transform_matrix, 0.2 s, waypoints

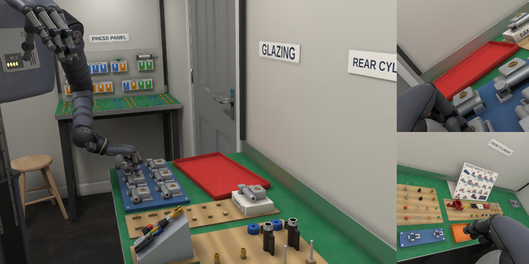R 457 -220 511, 0 0 -100, 100 0 0, 96, tips 15 -12 123, 21 106 124, 4 106 125, -13 107 122, -28 104 102. L 256 293 51, 32 17 -93, -68 -64 -35, 0, tips 21 -44 80, 17 -49 125, 6 -44 74, -10 -40 66, -23 -39 60. Base. Camera 1046 -774 566, -43 86 -27, 90 44 -3
right matrix: 0.001 1.000 0.002 0.457 1.000 -0.001 0.002 -0.220 0.002 0.002 -1.000 0.511; gripper: 0.096; thumb: 0.015 -0.012 0.123; index: 0.021 0.106 0.124; middle: 0.004 0.106 0.125; ring: -0.013 0.107 0.122; little: -0.028 0.104 0.102
left matrix: 0.656 -0.682 0.324 0.256 -0.749 -0.642 0.165 0.293 0.095 -0.351 -0.932 0.051; gripper: 0.000; thumb: 0.021 -0.044 0.080; index: 0.017 -0.049 0.125; middle: 0.006 -0.044 0.074; ring: -0.010 -0.040 0.066; little: -0.023 -0.039 0.060
base: 0.000 0.000 0.000

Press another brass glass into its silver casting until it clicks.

right matrix: 0.002 1.000 -0.001 0.460 1.000 -0.002 0.000 -0.217 0.000 -0.001 -1.000 0.511
left matrix: 0.657 -0.691 0.303 0.258 -0.749 -0.644 0.156 0.296 0.087 -0.329 -0.940 0.055; thumb: 0.022 -0.044 0.081; little: -0.022 -0.039 0.060
